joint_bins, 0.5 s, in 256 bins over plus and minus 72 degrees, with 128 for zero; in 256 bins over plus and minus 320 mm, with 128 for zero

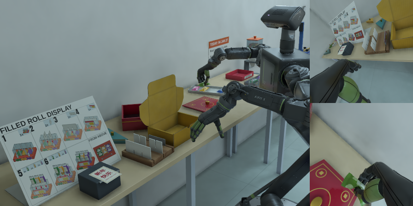R joints 107 109 -106 126 55 -72 58, 343 -504 125, 2 -1 -100, 82 -58 2, 14, tips 18 32 125, 21 61 125, 4 61 126, -13 60 122, -28 62 109. L joints 65 80 -60 125 64 -70 47, 439 328 148, 0 -1 -100, -100 -1 0, 96, tips 15 12 123, 21 -106 124, 4 -106 125, -13 -107 122, -28 -104 102. Torso joints 392. Base. Camera 623 1549 740, 2 -94 -34, -100 0 -5

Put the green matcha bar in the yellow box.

130 80 125 138 129 102 183 31 128 128 128 128 128 128 128 128 128 128 128 128 128 128 128 128 128 128 128 128 128 128 255 128 128 128 128 128 128 128 128 128 128 128 128 128 128 128 128 128 128 128
